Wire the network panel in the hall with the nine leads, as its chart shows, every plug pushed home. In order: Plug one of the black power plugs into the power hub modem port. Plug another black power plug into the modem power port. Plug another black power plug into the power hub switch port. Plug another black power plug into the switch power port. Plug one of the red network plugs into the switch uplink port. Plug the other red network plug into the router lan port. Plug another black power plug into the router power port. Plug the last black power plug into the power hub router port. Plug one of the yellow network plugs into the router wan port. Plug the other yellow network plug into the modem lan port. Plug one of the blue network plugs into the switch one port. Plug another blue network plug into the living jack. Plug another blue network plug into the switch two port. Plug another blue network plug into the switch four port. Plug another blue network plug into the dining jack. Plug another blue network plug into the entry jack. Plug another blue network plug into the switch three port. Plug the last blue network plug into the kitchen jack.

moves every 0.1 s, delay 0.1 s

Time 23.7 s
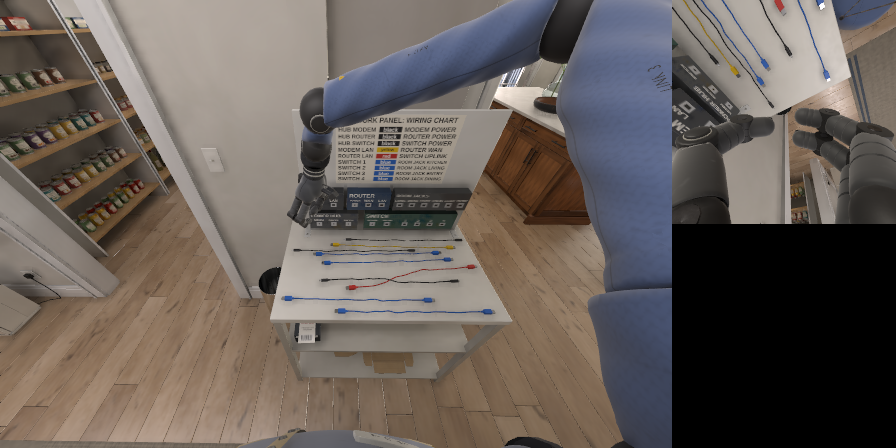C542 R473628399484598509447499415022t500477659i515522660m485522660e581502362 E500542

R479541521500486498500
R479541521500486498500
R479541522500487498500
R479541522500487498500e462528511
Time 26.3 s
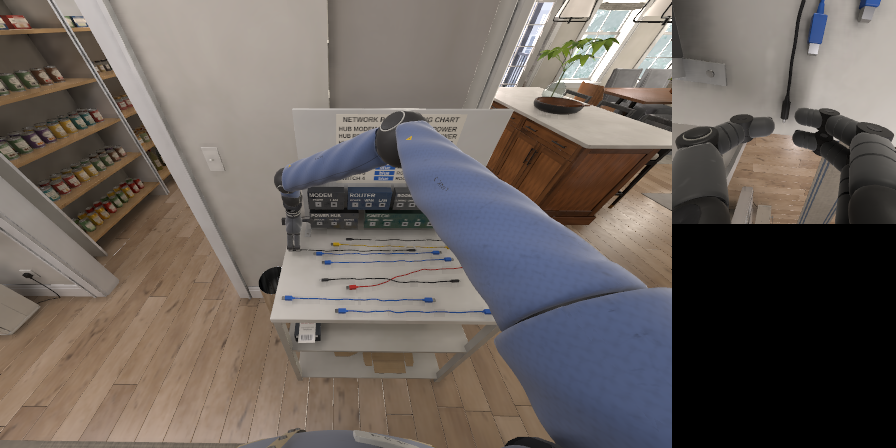C542 R453693428493600499506499400022t500477659i515522660m485522660e537551373 E500542

R505515499e508525501
R502514499e503522500
R501511499501500500500e498516499
R499505499e496509499
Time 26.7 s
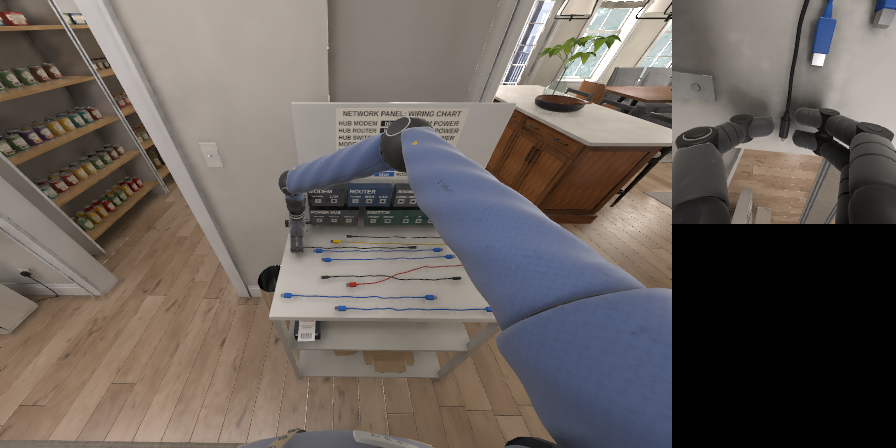C542 R455694428492600499506500400022t500477659i515522660m485522660e539552373 E500542

R499503499e494507500
hold
R500501499500500500500
hold
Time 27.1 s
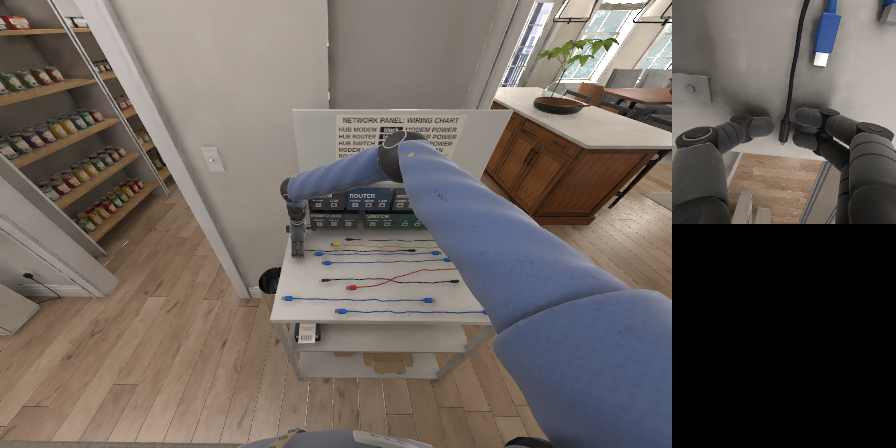C542 R455702428492600500506500400022t500477659i515522660m485522660e539560373 E500542

hold
hold
hold
R498498498
hold
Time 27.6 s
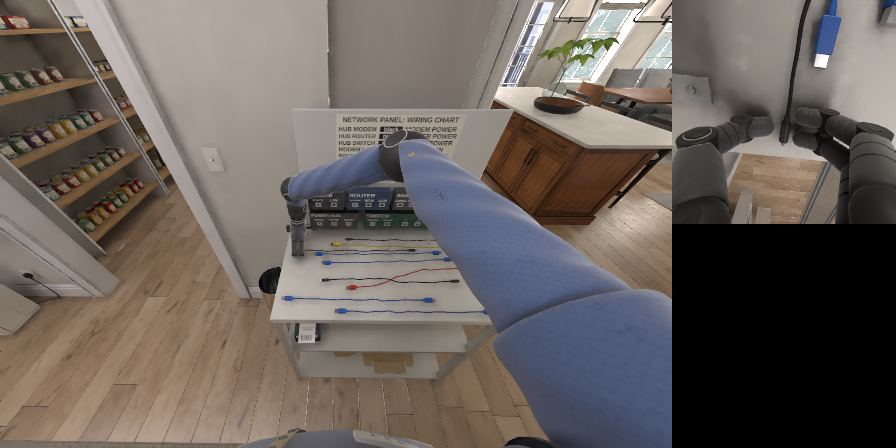C542 R455702428492600500506500400022t500477659i515522660m485522660e539559373 E500542

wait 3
R500500499
R500501499
R499501499
R499501499
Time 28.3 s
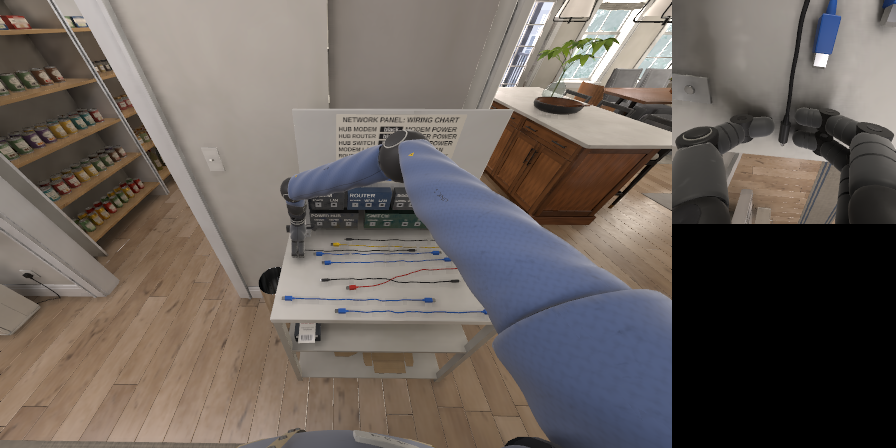C542 R455702428492600500506500400022t500477659i515522660m485522660e539560373 E500542

R499501498
R499499499
R499498499
hold
hold
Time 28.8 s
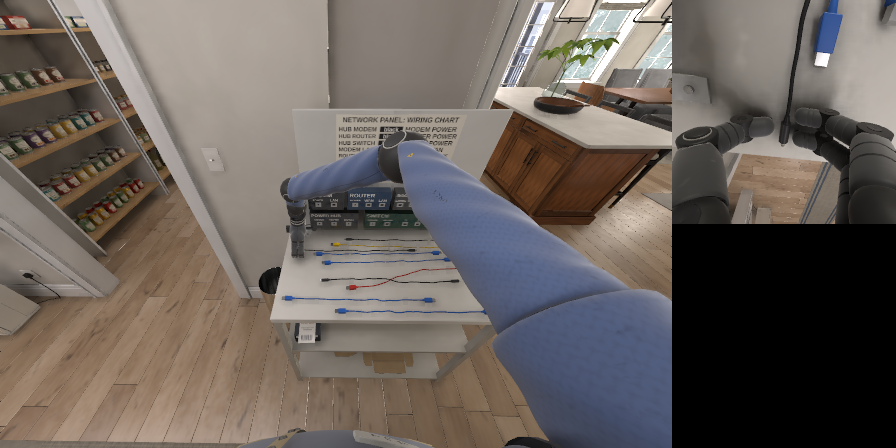C542 R455702428492600500506500400022t500477659i515521660m485522660e539560373 E500542

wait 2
R499497499
R499496499t500505500i500496500m500496500
Ri500495500m500495500
Rt500505500i500495500m500495500
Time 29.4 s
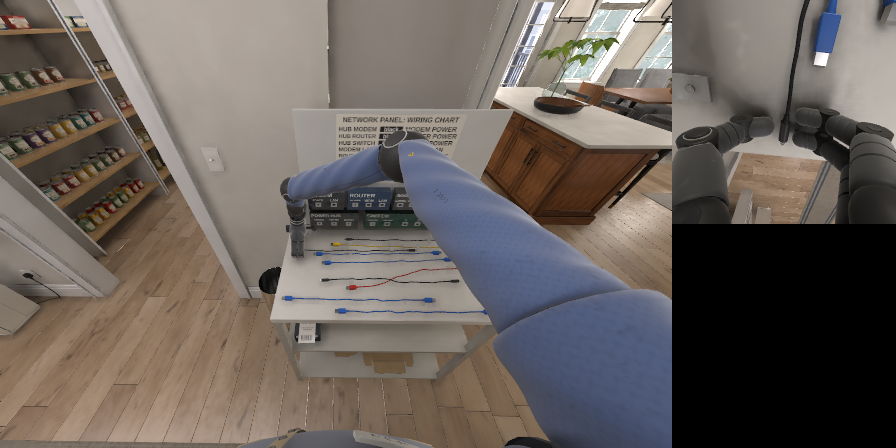C542 R455701428492600500506500400018t500480659i515520660m485520660e539559373 E500542

Rt500503500i500495500m500495500
Rt500503500i500495500m500495500
Rt500503500i500495500m500495500
Rt500504500i500495500m500495500
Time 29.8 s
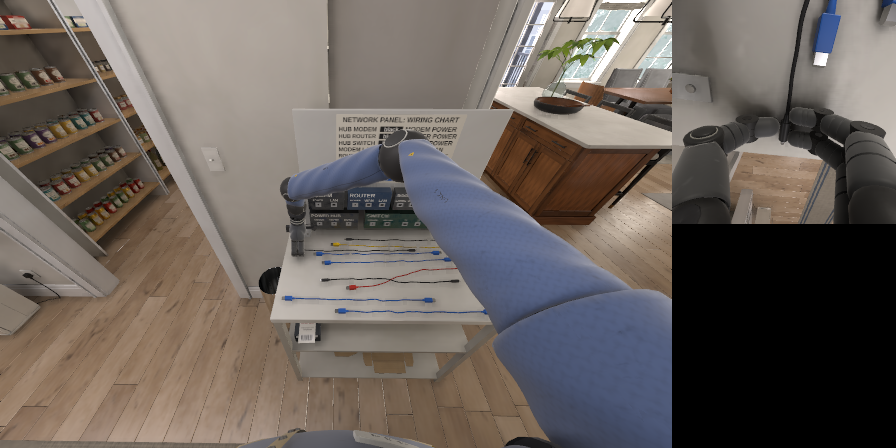C542 R455701428492600500506500400007t500484659i515514660m485514660e539559373 E500542

Rt500504500i500495500m500495500
Rt500499500i500495500m500500499
Rt500504497i500497498m500496498
Rt500511493i500492495m500490495
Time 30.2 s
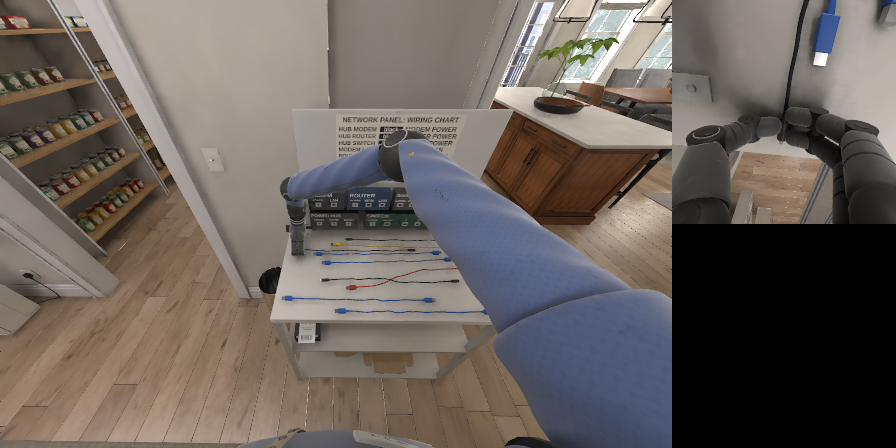C542 R455701428492600500506500400004t500485660i515510661m485512661e539559373 E500542

Rt500517489i500488492m500485492
Rt500519488i500486491m500484491
hold
hold
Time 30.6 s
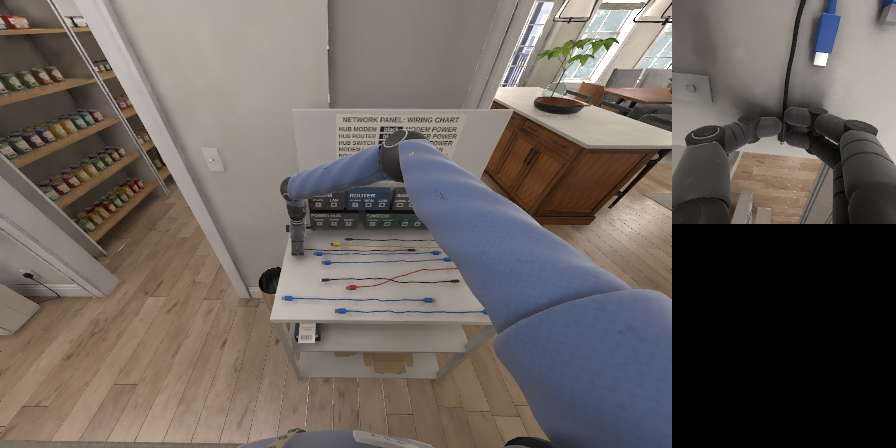C542 R455701428492600500506500400003t500485659i515510660m485512661e539559373 E500542

Rt500519487m500483491
R500497498
R500493498
R500487499
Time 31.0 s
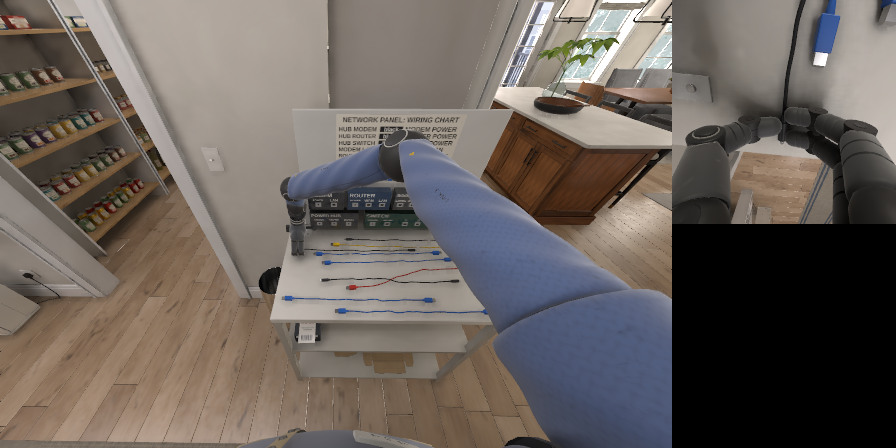C542 R455701428492600500506500400003t500486660i515510660m485513661e539559373 E500542

R500479500500502500500
R501477500500507500500
R502482499500513500500
R504486499500517500500
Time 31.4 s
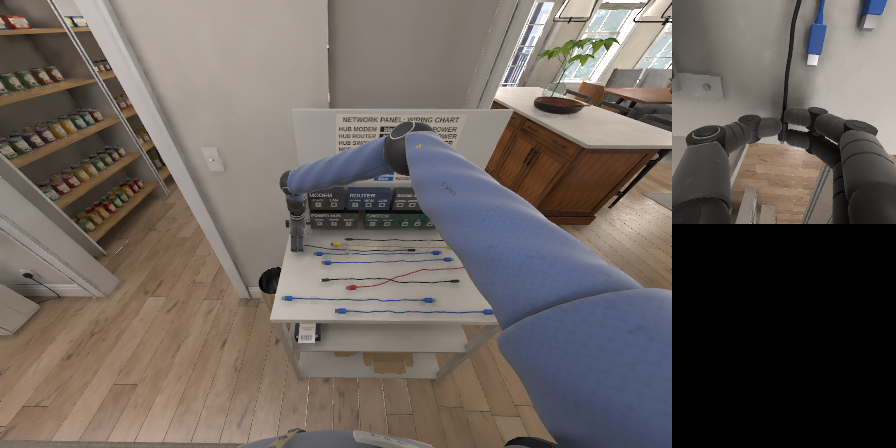C542 R456693428492600500498500400003t500486660i515510660m485513661e544554374 E500542

R506489500499518499500
R507490500499519499500
R509492500500519500500
R511493500500519500500
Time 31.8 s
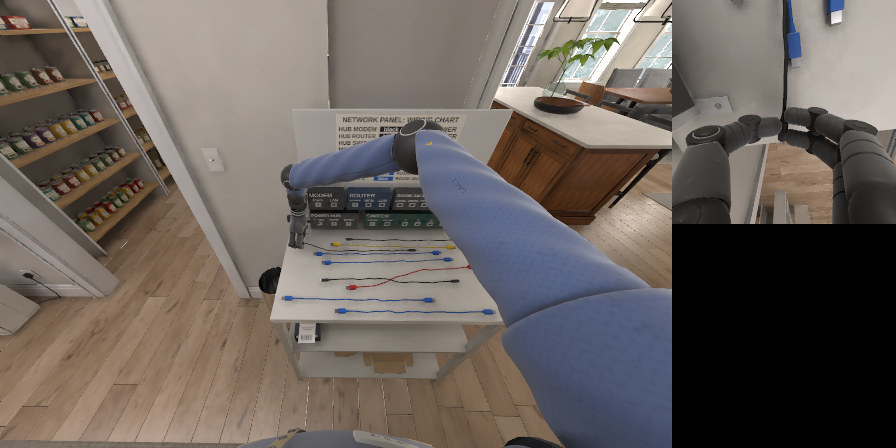C542 R458689428493600502475500403003t500486660i515510660m485513661e547554374 E500542

R511493500499519500500e510504501
R511493500500518500500e510503501
R510493500500518500500e510503501
R510493500500519500500e510505501
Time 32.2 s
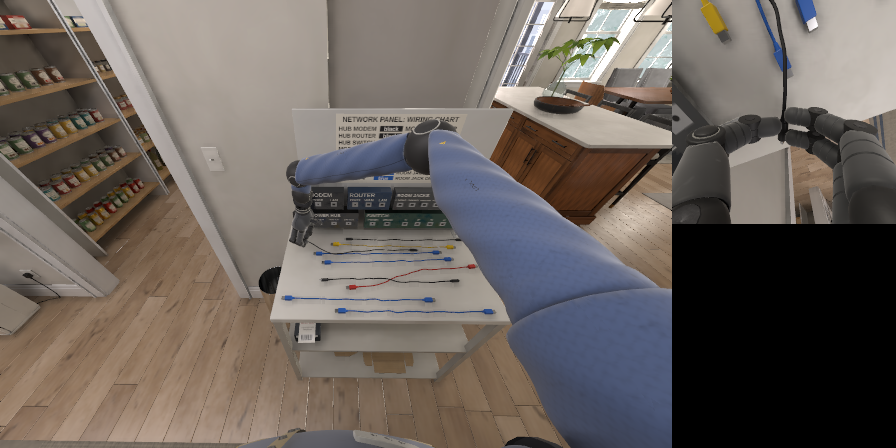C542 R464687429493600504445499416003t500486660i515510660m485513661e556556374 E500542

R511495500500518500500
R510491501500518500500
R510493500499519500500
R510493500499519500500
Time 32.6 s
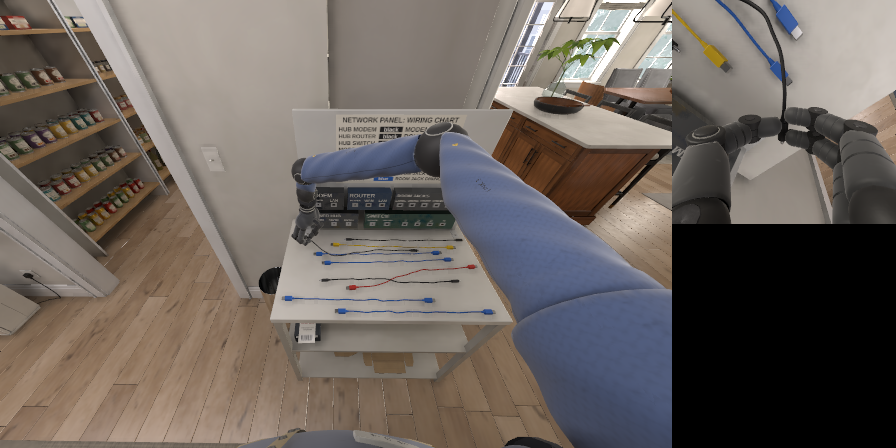C542 R468684430493600505427499432003t500486660i515510660m485513661e560556374 E500542

R510493500500518500500
R511493500500518499500
R511494500500518499500
R509495502500518500500e506504499
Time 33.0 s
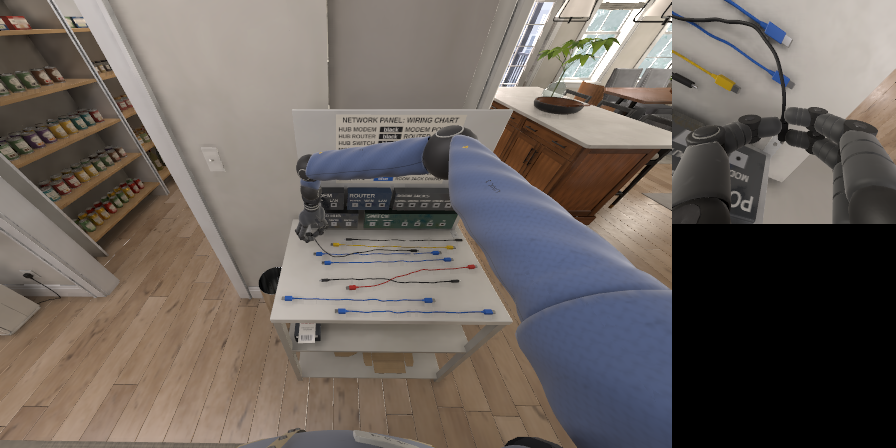C542 R474681430495600506409498458003t500486660i515510660m485513661e566558374 E500542

R509495504500519500500e504504499
R508496506500519500500e501506500
R505500509500518500500e498508499
R503504511500516500500e492511501
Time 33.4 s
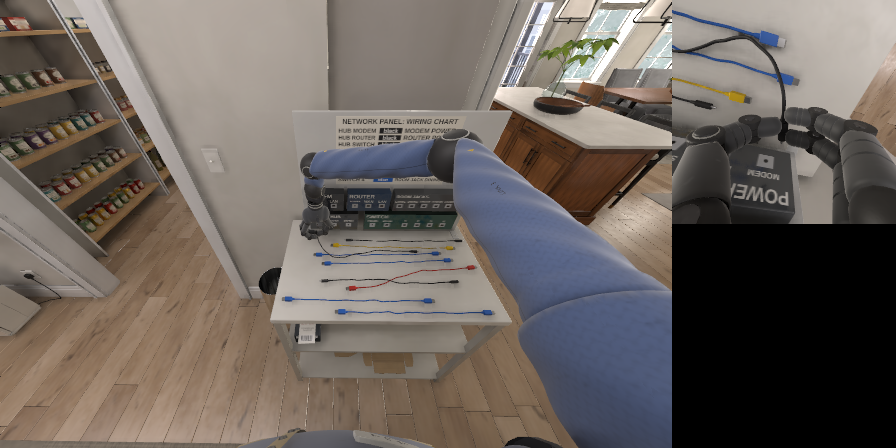C542 R478680433497600507401498486003t500486660i515510660m485513661e568561374 E500542

R500502514500511500500
R499502510501506500500
R499501504
hold
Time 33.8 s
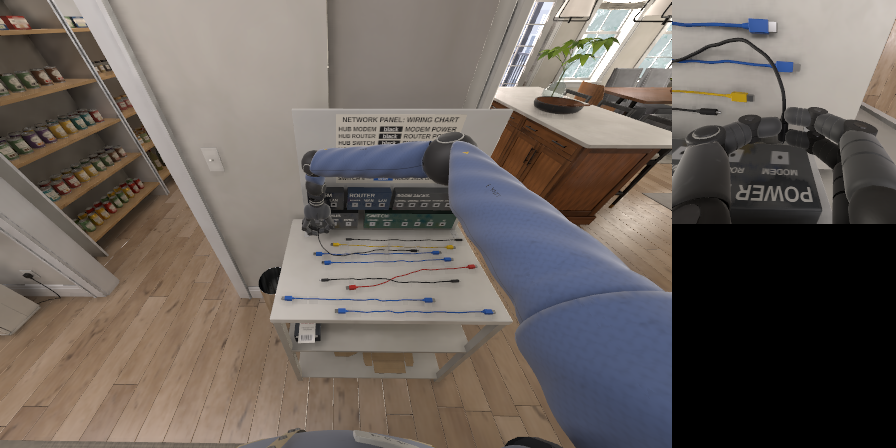C542 R478681437497600507400497500003t500486660i515510660m485513661e566562374 E500542

R499499498500500500500
hold
R499499502
R500498507500501500500
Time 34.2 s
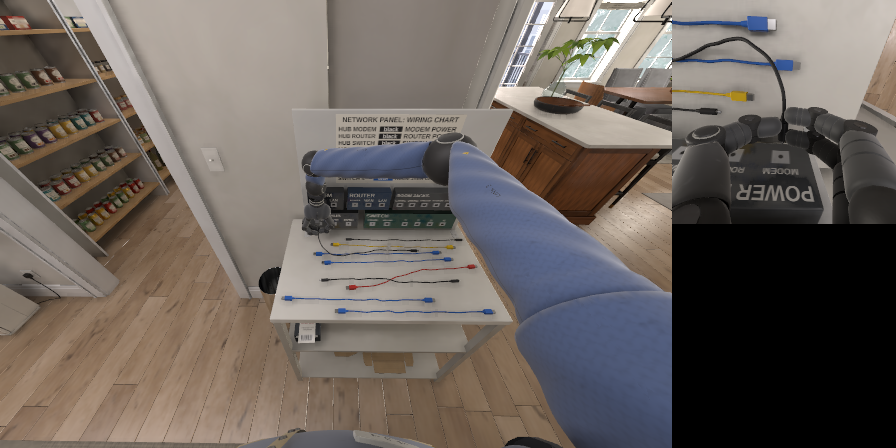C542 R478682438497600508400497500003t500486660i515510660m485513661e566562374 E500542

R500498510
R499498510
R499498509
R499498509
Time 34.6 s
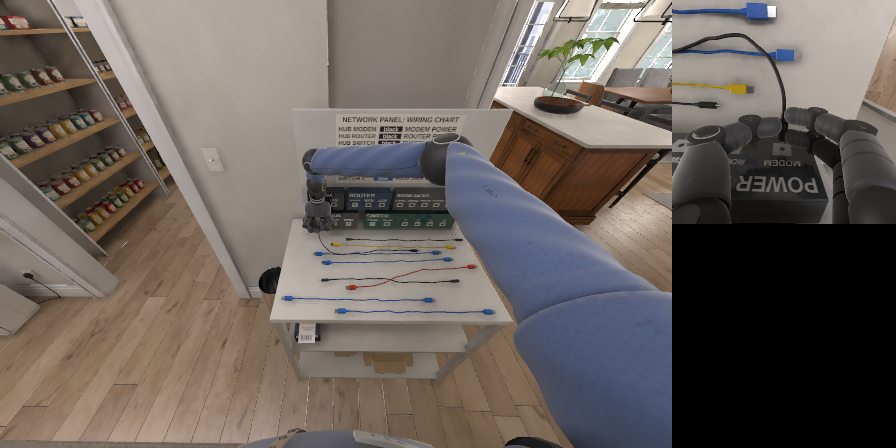C542 R478681442497600507400497501003t500486660i515510660m485513661e564562374 E500542

R499499506
hold
hold
R500499501
